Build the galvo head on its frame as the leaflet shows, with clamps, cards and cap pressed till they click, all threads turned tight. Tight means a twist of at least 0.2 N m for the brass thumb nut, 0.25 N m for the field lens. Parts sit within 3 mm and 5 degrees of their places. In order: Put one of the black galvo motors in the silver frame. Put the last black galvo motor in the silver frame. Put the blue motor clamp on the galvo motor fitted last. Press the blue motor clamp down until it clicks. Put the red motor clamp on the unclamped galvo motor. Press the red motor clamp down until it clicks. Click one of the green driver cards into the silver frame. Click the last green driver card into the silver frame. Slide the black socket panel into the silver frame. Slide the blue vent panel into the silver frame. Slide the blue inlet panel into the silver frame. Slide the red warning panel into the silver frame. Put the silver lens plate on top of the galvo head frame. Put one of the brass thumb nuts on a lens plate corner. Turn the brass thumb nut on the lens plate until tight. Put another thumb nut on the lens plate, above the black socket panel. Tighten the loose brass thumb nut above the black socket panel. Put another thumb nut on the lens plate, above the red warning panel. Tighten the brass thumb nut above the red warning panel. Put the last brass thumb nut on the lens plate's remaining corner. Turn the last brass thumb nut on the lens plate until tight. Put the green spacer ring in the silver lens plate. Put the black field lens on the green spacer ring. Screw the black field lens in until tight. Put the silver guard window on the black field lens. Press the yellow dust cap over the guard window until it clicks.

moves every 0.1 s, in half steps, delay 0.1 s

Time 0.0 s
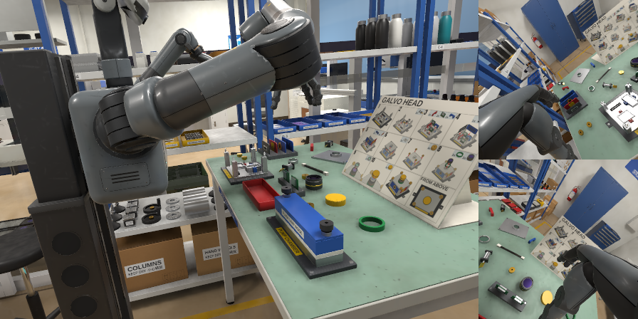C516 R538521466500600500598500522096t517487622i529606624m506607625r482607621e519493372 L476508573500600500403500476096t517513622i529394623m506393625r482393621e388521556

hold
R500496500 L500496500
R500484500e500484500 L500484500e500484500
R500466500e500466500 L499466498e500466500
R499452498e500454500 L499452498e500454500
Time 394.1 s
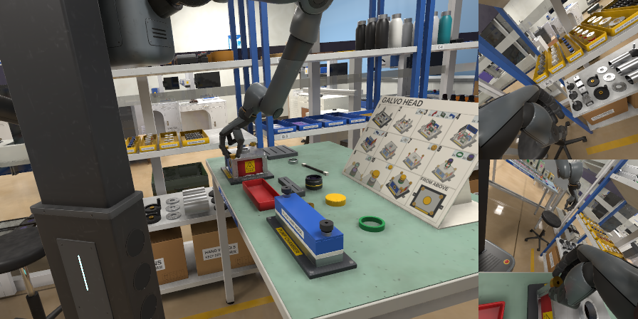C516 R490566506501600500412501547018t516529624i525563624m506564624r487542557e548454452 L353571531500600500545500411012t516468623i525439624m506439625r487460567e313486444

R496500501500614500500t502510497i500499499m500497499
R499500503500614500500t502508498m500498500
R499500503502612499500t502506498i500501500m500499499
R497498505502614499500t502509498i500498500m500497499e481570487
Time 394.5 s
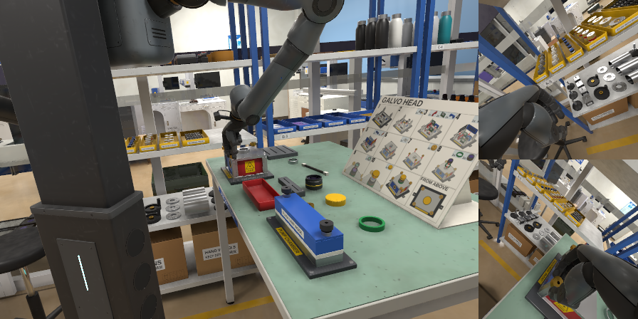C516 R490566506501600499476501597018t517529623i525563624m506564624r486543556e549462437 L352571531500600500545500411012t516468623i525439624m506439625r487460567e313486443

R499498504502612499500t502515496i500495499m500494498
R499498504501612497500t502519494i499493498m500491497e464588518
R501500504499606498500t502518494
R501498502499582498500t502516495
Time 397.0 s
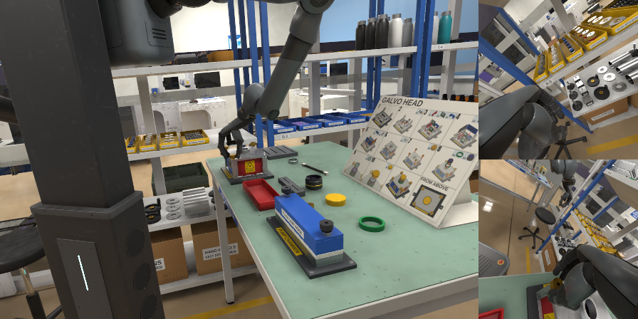C516 R490566506501600502407500536027t517525624i525568625m506569624r487540565e549454450 L352572531500600500545500411012t516468623i525439624m506439625r487460567e313486443

R504500501497384499500
R503500501497384499500
R501500502497384499500
R501498504497384499500
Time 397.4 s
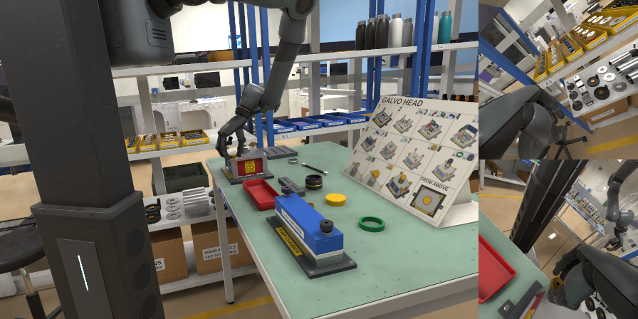C516 R490566506500600502411501454027t517525624i525568625m506569624r487540566e542454468 L352572531500600500545500411012t516468623i525439624m506439625r487460567e313486443

R501498504499384498500r500500501
R501500504500386500500e435492575
R501500502499390498500
R499500503499412498500
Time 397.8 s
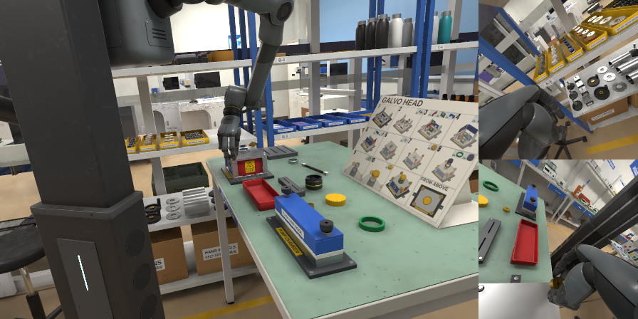C516 R491566506499600502475502403027t517525624i525568625m506569624r487540567e530453485 L352572531500600500545500411012t516468623i525439624m506439625r487460567e313486443

R499500503499442498500
R501500502499472498500
R500500500
R500500500500498500500
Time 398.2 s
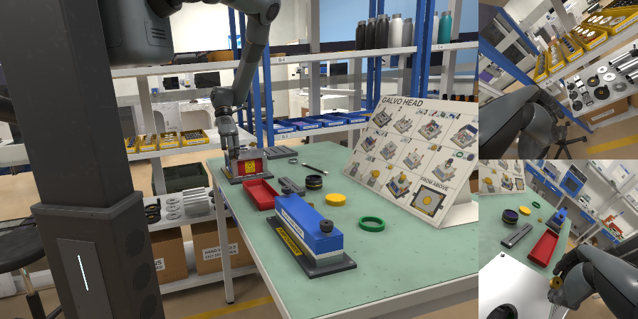C516 R491566506500600501512501401027t517525624i525568625m506569624r487540567e522452492 L352572531500600500545500411012t516468623i525439624m506439625r487460567e313486443

hold
Rt500503500i500498500m500498500
R499500498500504500500t501505499
R499500498500506500500t502522493i499489497m500490496r500500498
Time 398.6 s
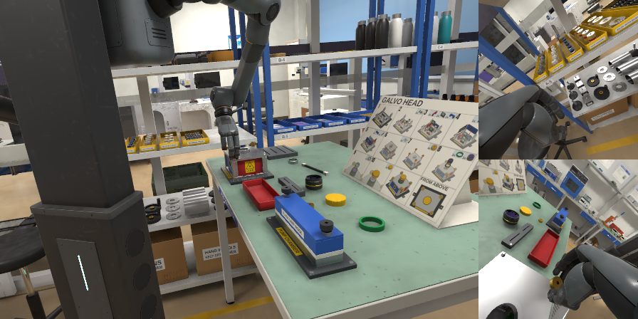C516 R491566507500600501512501401026t517526624i525568625m506568624r487540567e522452492 L352572531500600500545500411012t516468623i525439624m506439625r487460567e313486443

R500500500500506500500t500499500i500497500m500497500r500501500
R501500497500510500500t502517495i499493498m500493498r500500499
R501500496500522500500t504530488i499486495m500488495r500500497
R501500497500540500500t505536484i499484494m500486493
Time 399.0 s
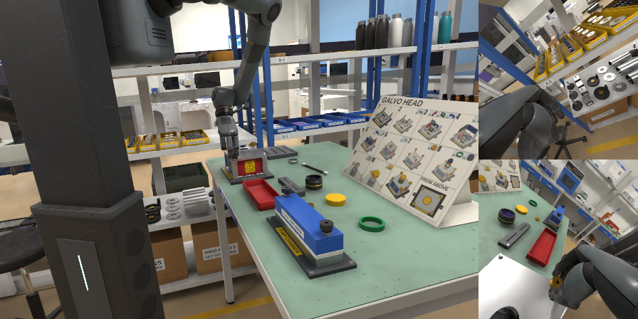C516 R491566507500600502505502400018t516529623i525564624m506563624r487540566e523452492 L352572531500600500545500411012t516468623i525439624m506439625r487460567e313486443

R501500496500568500500t505533486m500487495r500500497
R499500496500594500500t505530488i499486495m500489495r500500497
R498500494501608502500t505526490i499488496m500491496e560504436
R498500494501612502500t504521493i499491498m500493498r500500497
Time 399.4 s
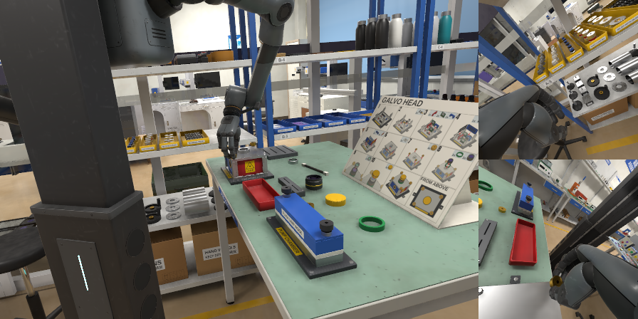C516 R491566507501600501452502413016t516530623i525563624m506562623r487540562e530454485 L352572531500600500545500411012t516468623i525439624m506439625r487460567e313486443

R496500495501612502500t504516496i499493499m500496499r500500497
R496500495500614500500t503513497i500495499m500497499
R494500495500614500500t502510498i500497499m500499500r500501498
R495500497501614502500t502508498i500498499m500499500
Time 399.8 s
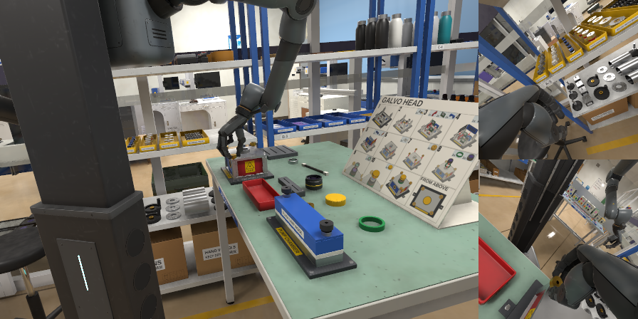C516 R491566506502600501403502477018t516529623i525563624m506563624r487540558e542453468 L352572531500600500545500411012t516468623i525439624m506439625r487460567e313486444

R496500499501612502500t502506499i500499500m500501500r500501499
R496500499501614502500t502505499i500499500r500501500
R494500500502614499500t502508498m500499499
R494500502502612499500t502510497i500498499r500501500
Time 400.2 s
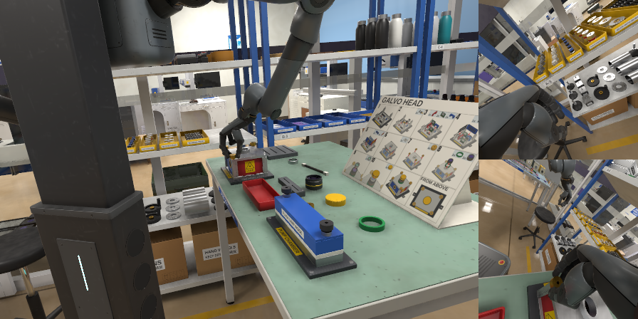C516 R490566506501600500417501556019t517529624i525564624m506565624r487542557e549454450 L353571531500600500545500411012t516468623i525439624m506439625r487460567e313486444

R497500503502614499500t501510497i500497499m500497499
R499498503502614499500t502513497i500496499m500496499r500501499
R497498503502614499500t502517495i499493498m500493498e485564478
R499498504502614499500t502519494m500491497
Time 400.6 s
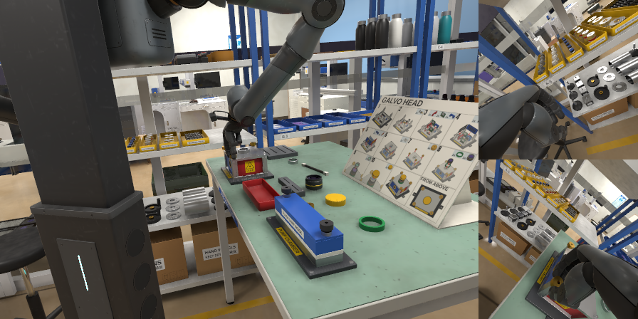C516 R490566506501600499485501599017t517531623i525563624m506565624r486543557e549464435 L352571531500600500545500411012t516468623i525439624m506439625r487460567e313486443

R499498504502612499500t502517495i499492498
R499498504499606498500t502515495i500494498m500492497e460586519
R501498502499582498500t502513496m500494498
R501498502499556498500t501511497i500496499m500495498
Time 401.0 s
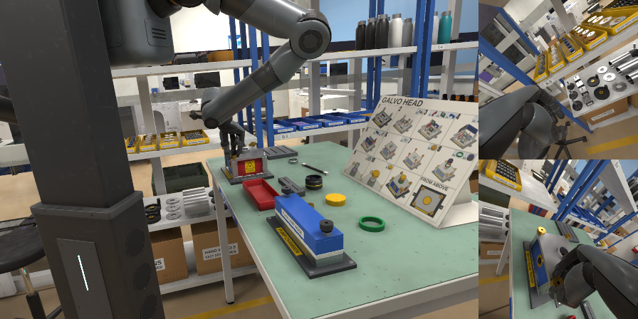C516 R490566506500600499559501581016t517531623i525562624m506565624r486543557e543481436 L352571531500600500545500411012t516468623i525439624m506439625r487460567e313486443

R501498502501530497500t501509498i500497499m500496499
Rt501505499i500499500m500497499
hold
R500500500500500500500t501505499m500497499r500499501
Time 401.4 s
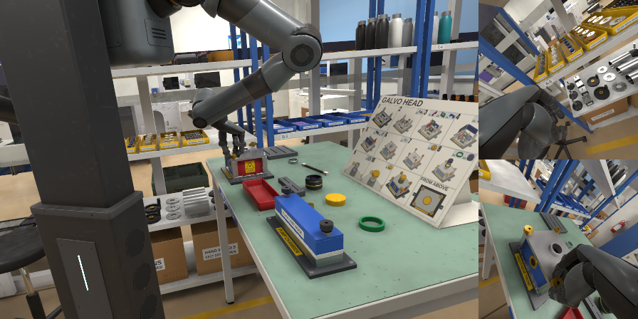C516 R490566506501600500573499568018t517530623i525563624m506565624r486543557e539487437 L352572531500600500545500411012t516468623i525439624m506439625r487460567e313486443

Rt500504499m500498499
R500500500500498500500t500501500i500499500m500499500r500500501
R500498500500492500500t500499500i500501500m500501500r500501499
R500498500500476500500t500499500i500502500m500501500
R500500500500458500500t500498500i500502500m500502500e524460497
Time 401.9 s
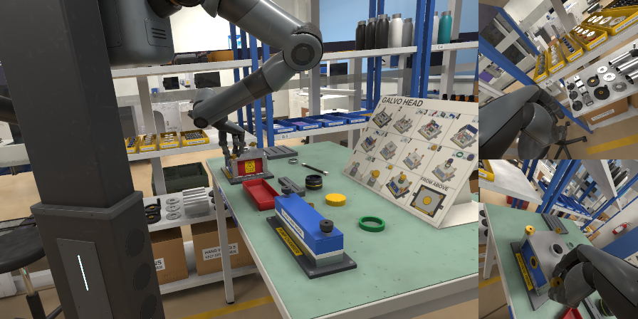C516 R490566506501600500570499572020t517528624i525564624m506566624r486543557e539487437 L352572531500600500545500411012t516468623i525439624m506439625r487460567e313486443

R499502498500428500500t500498500i500503500m500503500
R499500498500402500500t500498500
R501500497499388503500t500498500m500501500e536412489
R501500497499384503500t500499500
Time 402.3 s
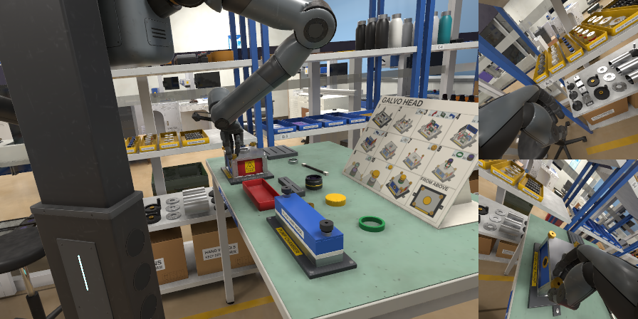C516 R490566506502600500529499596024t517526624i525566624m506568624r486543556e545475435 L352572531500600500545500411012t516468623i525439624m506439625r487460567e313486444

R501500497501384502500i500501500r500498504
R501498497501382502500r500499505
R501498497499382503500i500501500r500499505
R503498501498384501500i500501500r500499505
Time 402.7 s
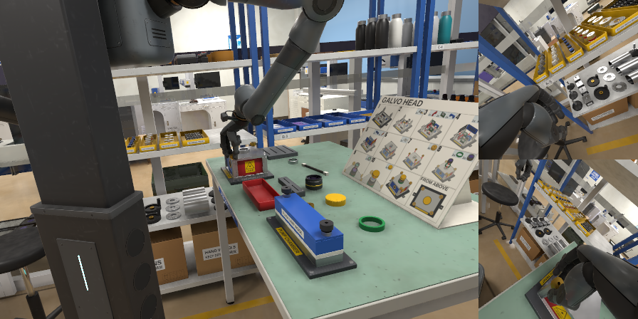C516 R490566506502600501438500579026t517525624i525568624m506568624r487542560e550461438 L352571531500600500545500411012t516468623i525439624m506439625r487460567e313486444

R503498503500386500500r500499505e485464599
R504498501498384501500r500499504
R505500496497384499500t499501500
R504500501497384499500
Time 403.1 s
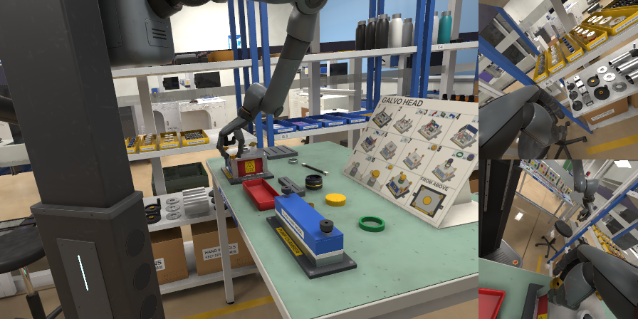C516 R490566506501600502400501506027t517525624i525568624m506568624r487541566e547453457 L352572531500600500545500411012t516468623i525439624m506439625r487460567e313486443

R503500501497384499500
R501500504497384499500
R501500504497384499500
R501500502497384499500
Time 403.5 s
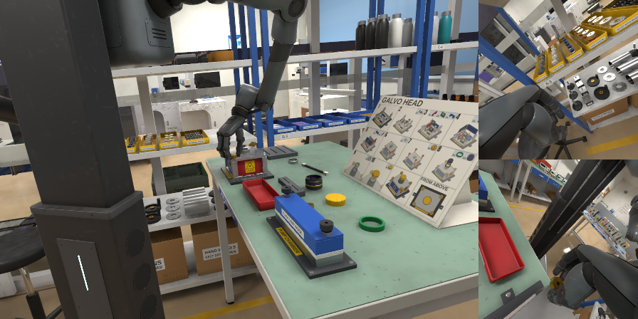C516 R491566506500600502430502428026t516525624i525568624m506568624r487541566e537453476 L352572531500600500545500411012t516468623i525439624m506439625r487460567e313486443

R499498503500386500500r500500501e431488574
R499498503500390500500
R499498503499412498500
R499500503499442498500e473502521
